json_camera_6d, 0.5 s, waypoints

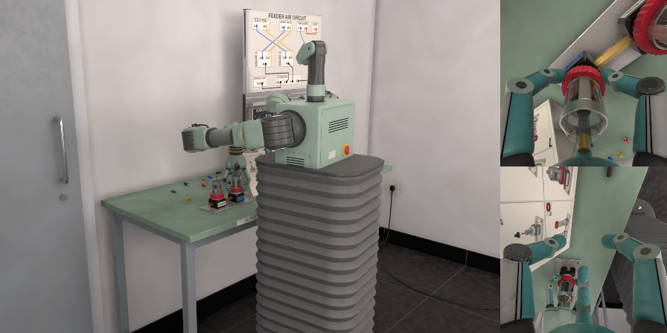R 108 -43 2149, 0 97 23, 40 21 -89, 53, tips 0 -34 147, 30 17 147, -30 17 146. L -60 91 2048, 0 97 23, -82 13 -55, 52, tips 0 34 146, 29 -17 146, -30 -17 146. Base. Camera 632, 0 -97 -23
{"right": {"position": [0.108, -0.043, 2.149], "rotation": [0.916, -0.096, 0.390, 0.402, 0.213, -0.890], "gripper": 0.053, "thumb": [0.000, -0.034, 0.147], "index": [0.030, 0.017, 0.147], "middle": [-0.030, 0.017, 0.146]}, "left": {"position": [-0.060, 0.091, 2.048], "rotation": [0.565, 0.192, -0.802, -0.825, 0.131, -0.550], "gripper": 0.052, "thumb": [0.000, 0.034, 0.146], "index": [0.029, -0.017, 0.146], "middle": [-0.030, -0.017, 0.146]}, "base": [0.000, 0.000, 0.000]}

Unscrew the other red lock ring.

{"right": {"position": [0.108, -0.043, 2.148], "rotation": [0.916, -0.095, 0.391, 0.402, 0.213, -0.890], "gripper": 0.053, "thumb": [0.000, -0.034, 0.147], "index": [0.030, 0.018, 0.147], "middle": [-0.030, 0.017, 0.147]}, "left": {"position": [-0.060, 0.091, 2.047], "rotation": [0.565, 0.192, -0.802, -0.825, 0.130, -0.550], "gripper": 0.062, "thumb": [0.000, 0.038, 0.146], "index": [0.033, -0.019, 0.146], "middle": [-0.034, -0.020, 0.146]}, "base": [0.000, 0.000, 0.000]}
